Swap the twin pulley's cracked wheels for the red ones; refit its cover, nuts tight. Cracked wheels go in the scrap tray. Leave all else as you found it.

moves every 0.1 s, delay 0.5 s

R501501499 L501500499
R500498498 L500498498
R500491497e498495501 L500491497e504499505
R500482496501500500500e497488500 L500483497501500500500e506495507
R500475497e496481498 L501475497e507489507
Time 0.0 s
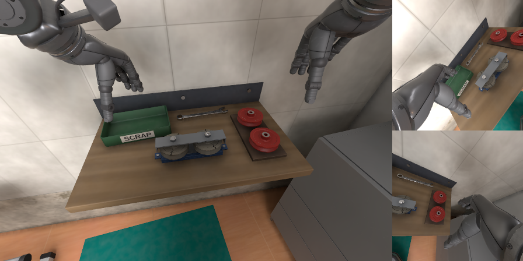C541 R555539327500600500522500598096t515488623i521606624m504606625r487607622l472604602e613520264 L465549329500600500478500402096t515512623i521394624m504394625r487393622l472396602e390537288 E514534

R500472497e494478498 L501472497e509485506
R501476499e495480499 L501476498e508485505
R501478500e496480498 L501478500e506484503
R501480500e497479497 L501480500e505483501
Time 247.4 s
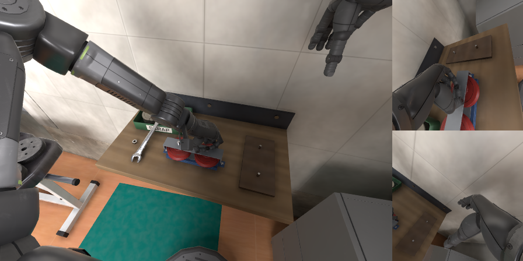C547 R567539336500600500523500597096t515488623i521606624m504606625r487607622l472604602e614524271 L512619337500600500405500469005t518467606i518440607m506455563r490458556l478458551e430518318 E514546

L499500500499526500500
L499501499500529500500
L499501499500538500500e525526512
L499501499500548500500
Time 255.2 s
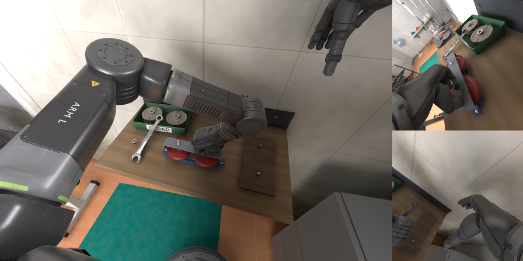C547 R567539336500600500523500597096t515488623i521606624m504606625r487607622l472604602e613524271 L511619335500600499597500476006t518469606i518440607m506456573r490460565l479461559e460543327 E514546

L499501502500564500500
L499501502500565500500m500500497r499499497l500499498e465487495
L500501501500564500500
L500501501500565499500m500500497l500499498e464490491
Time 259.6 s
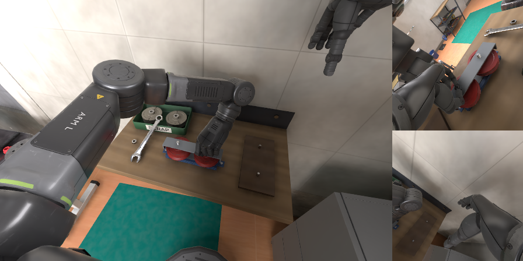C547 R566539335500600500523500597096t515488623i521606624m504606625r487607622l472604602e613524271 L512619335500600499569501572005t518468606i518441608m507455562r490457556l478459551e459553328 E514546

L497500500501497500500t500502500i500499500
L497499500501493500500t500502500i500498500
L497498500501485500500t500502500i500497500
L498498500501467500500t499505501i499493500m500501502r500501501l500501501
L498499501501449500500t499507500m500501506r500501502l501502503e486503502
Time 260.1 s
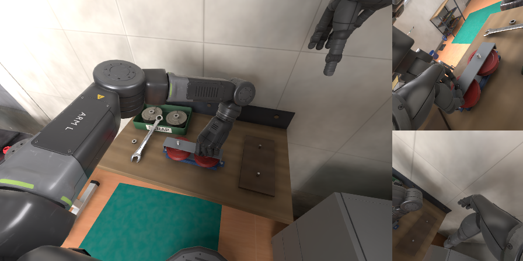C547 R566539335500600500523500597096t515488623i521606624m504606625r487607622l472604602e613524270 L512619335500600498569501572006t518468606i518440608m507455562r490457556l478459551e459553328 E514546

L498500502501439500500t499504500m500500507r500502506l501502505
L498500502501437500500t500500499m500500506r500501504l500500504e465500501
L499501501500437499500m500500506r500501507l500500503
L499500501500436499500t500499500r500501505e456495496
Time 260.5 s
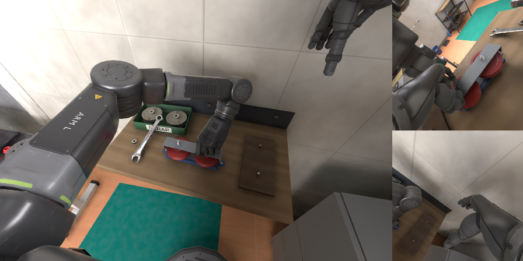C547 R566539336500600500523500597096t515488623i521606624m504606625r487607622l472604602e613524271 L512618335500600499559501581010t518471607i518437608m507455562r490457556l478459551e458554328 E514546

L499500501500436499500m500500503l500500502
L498500501501438499500e462482491
L498501500500443499500l500500502
L498500500500449499500
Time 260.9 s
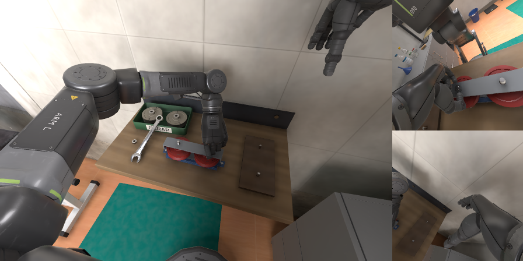C547 R567539336500600500523500597096t515488623i521606624m504606625r487607622l472604602e613524270 L512618336500600500483500599016t518475607i517432608m507456570r490459561l478460556e444555329 E514546

L498500500500456499500e498463495
L498500500501465499500
L498500500501472499500
L498501500500476500500
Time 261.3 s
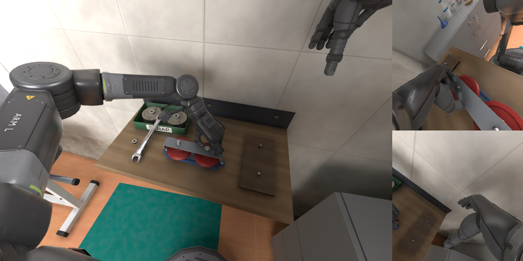C547 R567538336500600500523500597096t515488623i521606624m504606625r487607622l472604602e614524270 L512618336499600500415499552016t518475607i517432608m507456574r490460566l478460558e423553325 E514546

L497500500500477500500l501501501e527464500
L497500500499477500500e519484502
L497500499499473500500e504512505
L498501501500467500500e497540509
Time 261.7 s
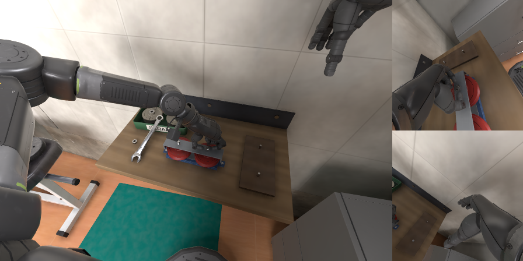C547 R567539336500600500523500597096t515488623i521606624m504606625r487607622l472604602e614524271 L512618337500600501400500499016t518475607i517432608m507456574r490460566l478460559e415541321 E514546

Re512507489 L497500502501462499500e502543510
L497499502501456499500
L498500501501447500500
L499500500501441500500e558510520
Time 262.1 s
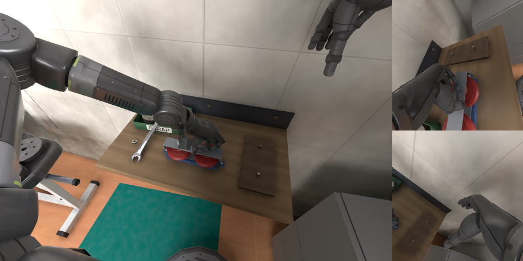C547 R567539336500600500523500597096t515488623i521606624m504606625r487607622l472604602e614524271 L512619336500600500405500469016t518475607i517432608m507456574r490460566l479461560e419530320 E514546

L499501498501437500500
L498501498500437501500e575502515
L498500498500437501500e577503509
L498501498500438501500e573499504
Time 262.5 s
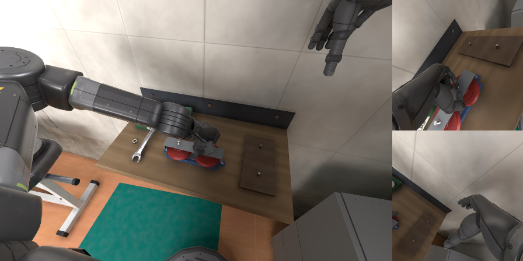C547 R567539336500600500523500597096t515488623i521606624m504606625r487607622l472604602e614524271 L511618336500600500434500425016t518475607i517432608m507456574r490460566l479461560e415544321 E514546

L498505496500438501500e567502500
L498505497499437501500e563494496
L499503497499437501500e561481491
Re512508490 L500503498500449501500e550480490
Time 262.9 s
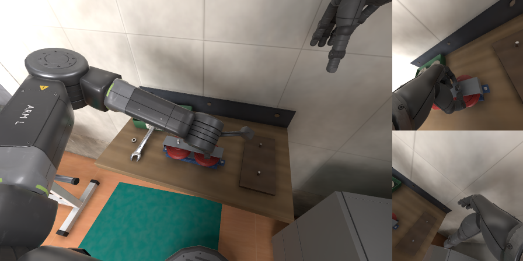C547 R567538335500600500523500597096t515488623i521606624m504606625r487607622l472604602e613524271 L511617336500600500513500401016t518475607i517432608m507456574r490460566l479461560e432548327 E514546

L500501499501473500500
L498502499500491500500
hold
hold
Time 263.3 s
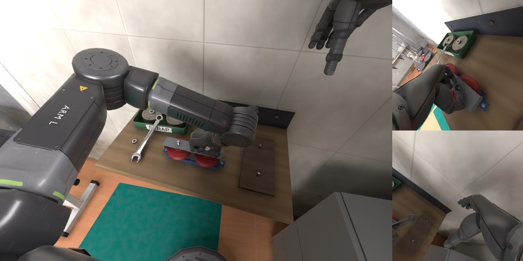C547 R567538336500600500523500597096t515488623i521606624m504606625r487607622l472604602e613524271 L511619336500600500583500444016t518475607i517432608m507456574r490460566l479461560e452548328 E514546

Lt500497500i501503500
Lt500495500i501505500
Li501505500
Lt500497500i500505500
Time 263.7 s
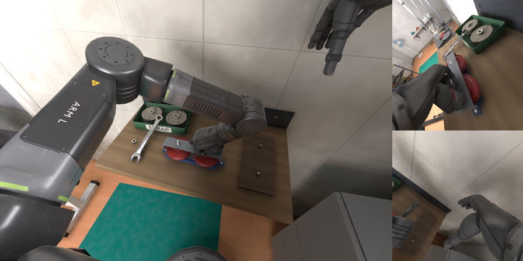C547 R566538336500600500523500597096t515488623i521606624m504606625r487607622l472604602e613524271 L511619335500600500597500476016t518475607i517432608m507456574r490460566l479461560e460543327 E514546

Lt500498500i500505500
Li500505500
Lt500503500i501506500
Lt500500498i501502498
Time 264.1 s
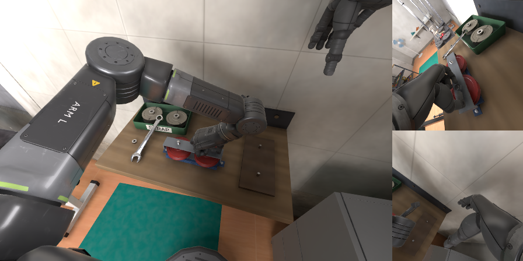C547 R567538336500600500523500597096t515488623i521606624m504606625r487607622l472604602e613524271 L511619335499600500597500476011t518472607i518436608m507456574r490460566l479461560e461543327 E514546

Lt500496497i501503497m500500498r500500498l500499498
Lt500493497i501505496m500500497r500500497l501500497
L499501500500504500500t500495498m500500497l501500497
L498501501500524500500t500495498i501507497m500500497r500500497l501500497e510493497
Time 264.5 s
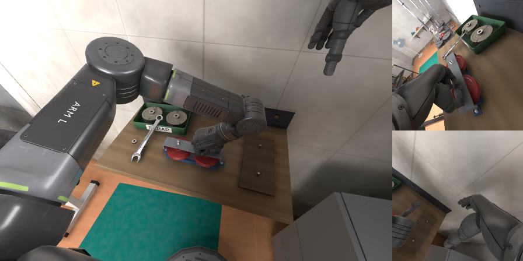C547 R567539336500600500523500597096t515488623i521606624m504606625r487607622l472604602e613524271 L511619335499600500597500476007t518470607i518440609m507456574r490460566l479461560e461543327 E514546

L497501501500546500500m500500497r500500497
L497501501500561500500m500500497l500500498e490479498
L497501501500564500500m500500497r500500497l500500498e480487500
L498501502500564500500
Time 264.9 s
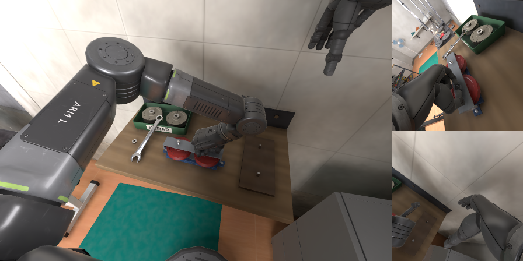C547 R567539336500600500523500597096t515488623i521606624m504606625r487607622l472604602e613524271 L511619335499600500597500476005t518468606i518440608m507456571r490460564l479461558e461543327 E514546

L499501502500564499500m500500497r500499497l500499498
L499501502500564499500
L500501501500564500500m500500497l500499498e461493494
L500501500500565500500m500499498r499499499
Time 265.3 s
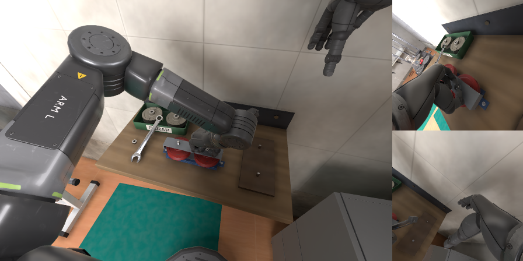C547 R566539336500600500523500597096t515488623i521606624m504606625r487607622l472604602e613524271 L511620336499600500565500424005t518468606i518440608m507456568r490460561l479461555e456538327 E514546

L500501500500563499500e475486490
L500501499500549499500
L500501499500535499500r500499499l500499499
L500501498500526500500
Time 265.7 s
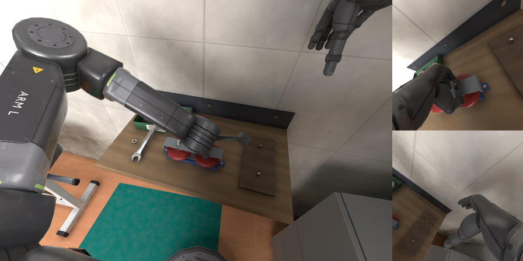C547 R567539336500600500523500597096t515488623i521606624m504606625r487607622l472604602e614524271 L511620337500600500484500401004t518467606i518440608m507456565r491459558l479460553e437535326 E514546

L500501498499524500500
L499502497499524500500
L499501500500520500500e540471497
L499500501501514500500
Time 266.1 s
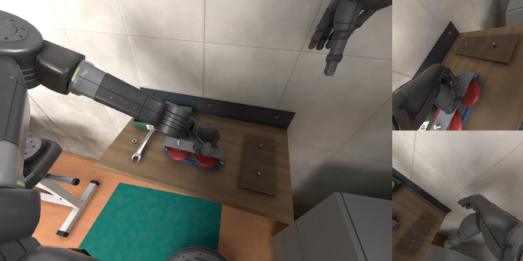C547 R567539336500600500523500597096t515488623i521606624m504606625r487607622l472604602e614524271 L512619337499600501420500439005t518467606i518440608m507455563r490459557l479459551e422531321 E514546

L499501500500510500500
L499501499499510500500
L499501499498510500500
L499501498499510500500
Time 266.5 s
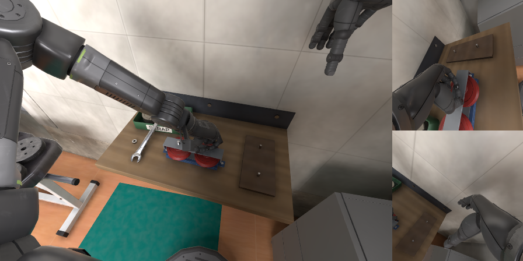C547 R567538335500600500523500597096t515488623i521606624m504606625r487607622l472604602e614524270 L512619336500600500405500469005t517467606i518440608m507455563r490458556l478459551e427521319 E514546

L499501498499510500500
L499501498499510500500
L499501498499509500500
L499501498499509500500
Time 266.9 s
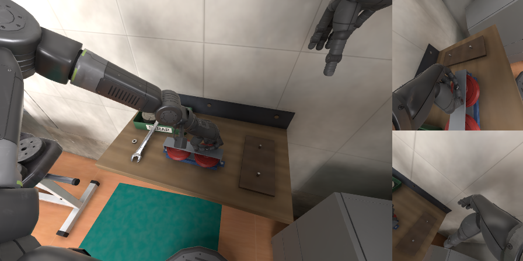C547 R567539336500600500523500597096t515488623i521606624m504606625r487607622l472604602e614524271 L512620337500600501401501483005t517467606i518440608m507455563r490458556l478459551e424525320 E514546

L499501498499510501500
L499501498499510501500
L499501498500510500500
L499501498500515500500
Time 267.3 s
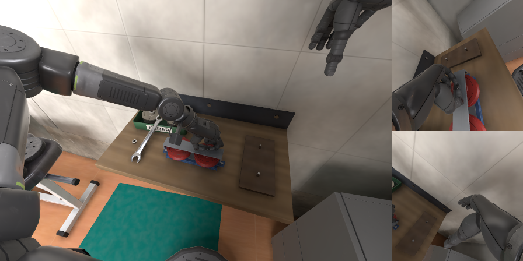C547 R567539336500600500523500597096t515488623i521606624m504606625r487607622l472604602e614524271 L512620337501600501400501497005t517467606i518440608m507455563r490458556l478459551e417536321 E514546

L499501498500530500500
L499501497499544501500e535523514
L499501497499555500500
L499501497499560500500e561514516
